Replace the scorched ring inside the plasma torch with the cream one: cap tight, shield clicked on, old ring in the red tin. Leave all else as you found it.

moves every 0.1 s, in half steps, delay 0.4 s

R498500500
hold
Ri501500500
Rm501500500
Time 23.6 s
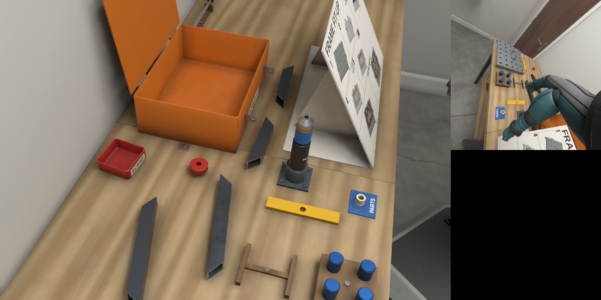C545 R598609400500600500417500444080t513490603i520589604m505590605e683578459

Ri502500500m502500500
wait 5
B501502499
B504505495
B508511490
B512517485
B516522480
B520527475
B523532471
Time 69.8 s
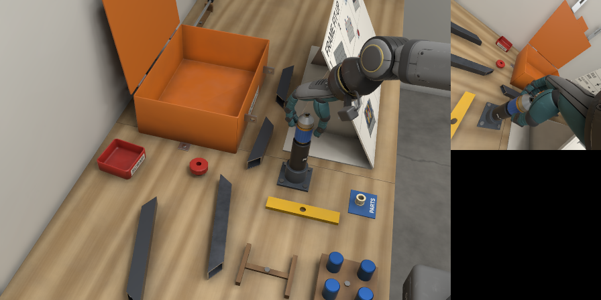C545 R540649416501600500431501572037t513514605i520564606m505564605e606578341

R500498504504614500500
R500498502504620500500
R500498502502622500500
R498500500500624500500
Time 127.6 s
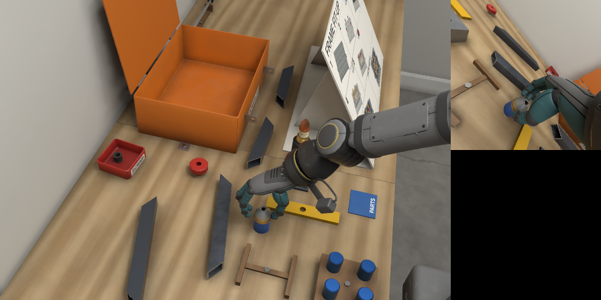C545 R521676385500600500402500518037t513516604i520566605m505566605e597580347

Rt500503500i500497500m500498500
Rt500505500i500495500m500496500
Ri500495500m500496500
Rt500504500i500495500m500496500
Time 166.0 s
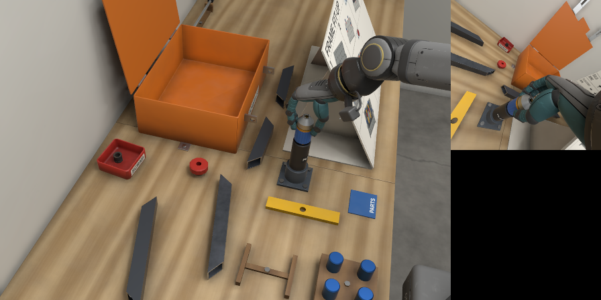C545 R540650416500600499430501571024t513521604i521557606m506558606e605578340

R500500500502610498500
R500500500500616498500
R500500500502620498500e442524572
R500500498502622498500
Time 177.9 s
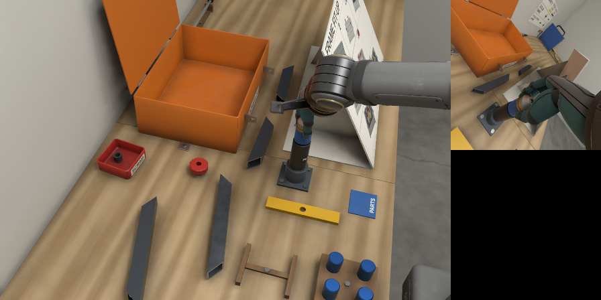C545 R539650416499600501508499600022t508522604i521556606m505558605e600579344

R504500500498518500500t511530487
R504500502498534498500
R504498502498542498500
R504498502498542498500
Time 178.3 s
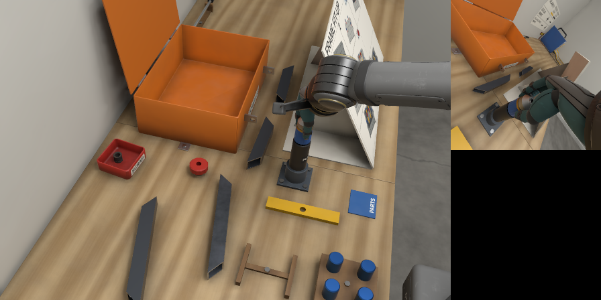C545 R539650416499600501503499600023t510522604i521556606m505558605e601579343

R504498500500540500500
R504498500500534500500t512530487i497482493
R504498500500524500500
Rt514530487i496482493
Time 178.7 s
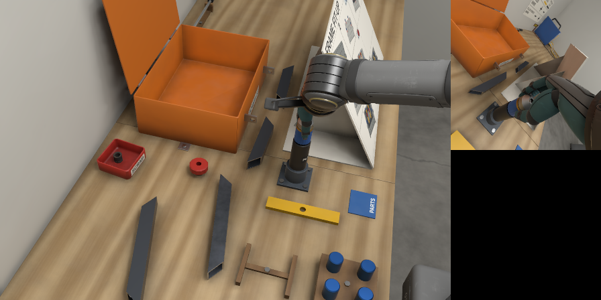C545 R540650416500600500521500598023t510522604i521556606m505558605e598580347

hold
Rt515530487
hold
Rt513524492i496486496m499489496
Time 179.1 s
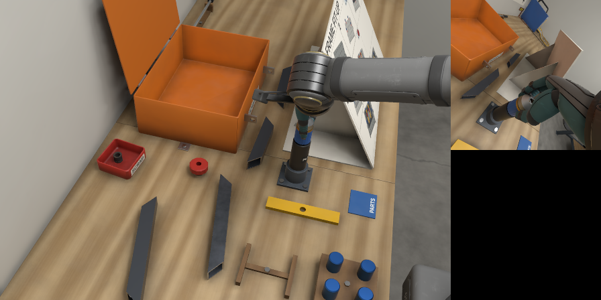C545 R540650416500600500538500593022t508522604i523555606m505558605e595581349

Rt505508499i498495499m500496499
Rt500499500i500501500m500501500
Rt500499500m501502500
Rt500499500i500502500m500502500
R500500500t501498500i500502500m500503500
Rt501495499i500506499m500506500
Rt503489499i499511499m500511500
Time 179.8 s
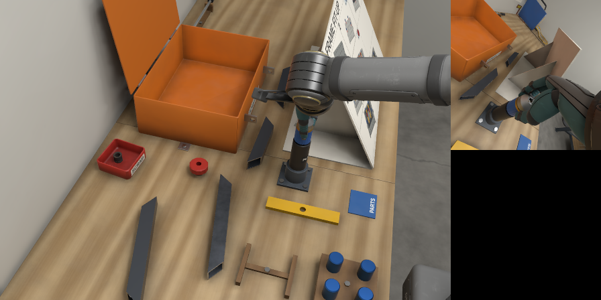C545 R540650416500600500539500592026t508520604i522558606m505558605e595581349

Rt503492500i498508499m500508500
Rt503495501m500503500
R500498502t502499501
R500482502
R500466500t501501500
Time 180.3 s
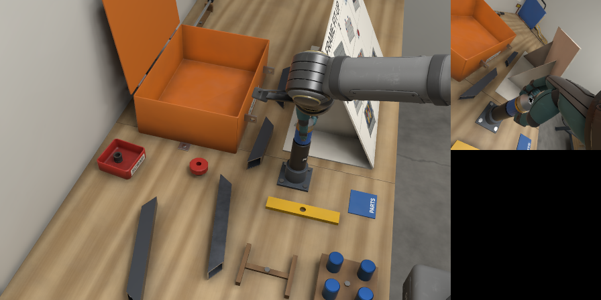C545 R540650416500600500539500592040t510513604i522566605m505567605e595581349

R500452500
R498448498t501498500i499503500m500503500
R494444490t500492500i499508500m500508500
R489442478t500492500
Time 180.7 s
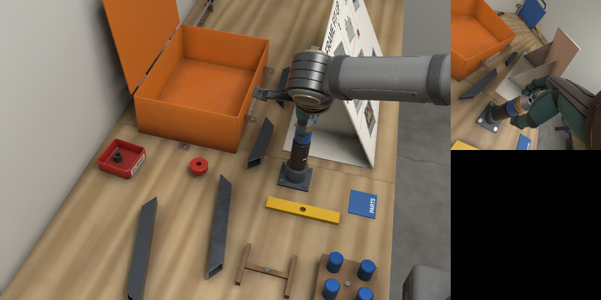C545 R540648416500600500539500592045t512510605i521568605m505568605e596580348

R485442466
R483444459
R483454463
R487468472
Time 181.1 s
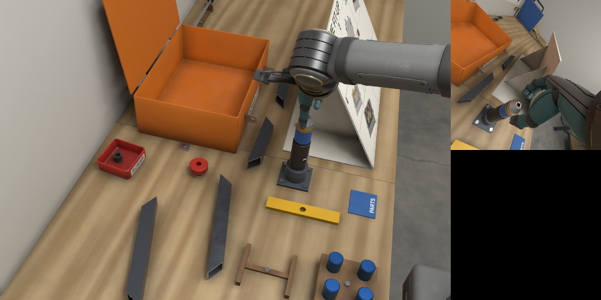C545 R540639415500600500539500592053t512507605i520573605m505572605e597580346

R494482486
hold
hold
hold
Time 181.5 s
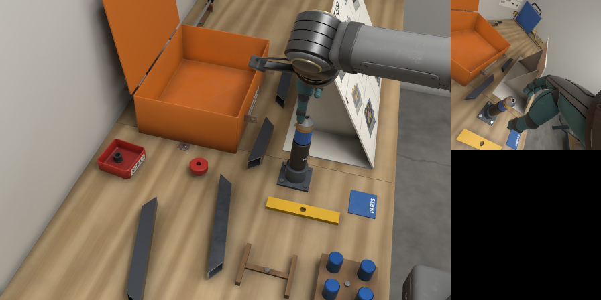C545 R537629408500600500539500592060t512503605i520576605m505575605e598579344

hold
hold
R498500502
hold
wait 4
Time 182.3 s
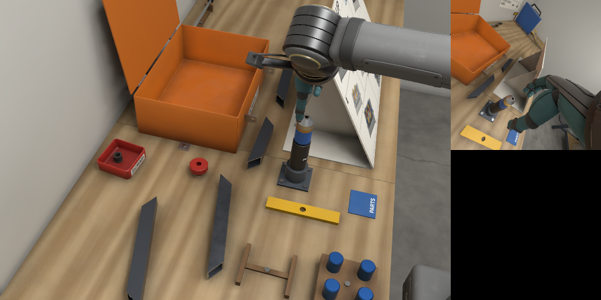C545 R536627407500600500539500592060t512503605i520576605m505575605e598579344

hold
hold
hold
hold
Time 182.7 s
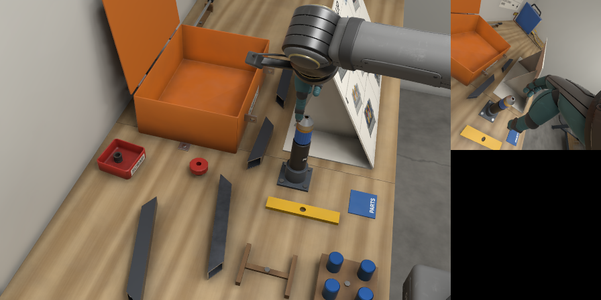C545 R536627407500600500539500592060t512503605i520576605m505575605e598579344

hold
hold
hold
hold
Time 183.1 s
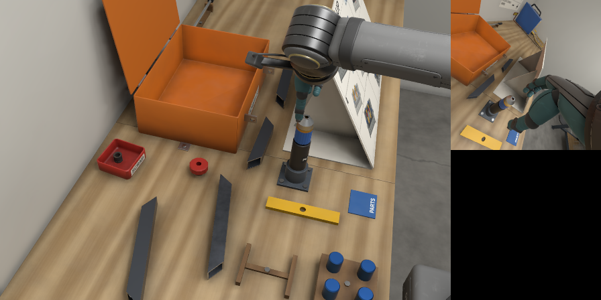C545 R536628407500600500539500592060t512503605i520576605m505575605e598579344

done
